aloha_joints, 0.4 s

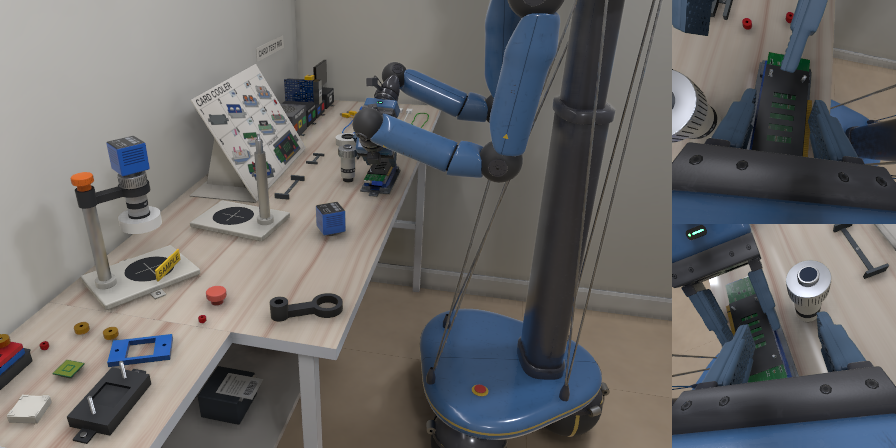R joints 8 -12 125 48 -93 117, 412 -94 105, 31 71 -63, 92 -40 0, 68. L joints -17 -1 108 47 -98 106, 380 -43 63, -15 -71 -68, -98 20 0, 58. Torso joints 706. Base. Camera 387 1491 646, 7 -89 -45, -100 -7 -2
[-0.290, -0.010, 1.881, 0.825, -1.715, 1.850, 0.62, 0.141, -0.214, 2.181, 0.846, -1.626, 2.044, 0.72, 0.706, 0.000, 0.000, 0.000]

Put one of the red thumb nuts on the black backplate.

[-0.290, 0.002, 1.930, 0.833, -1.755, 1.895, 0.62, 0.141, -0.214, 2.181, 0.846, -1.626, 2.044, 0.72, 0.706, 0.000, 0.000, 0.000]
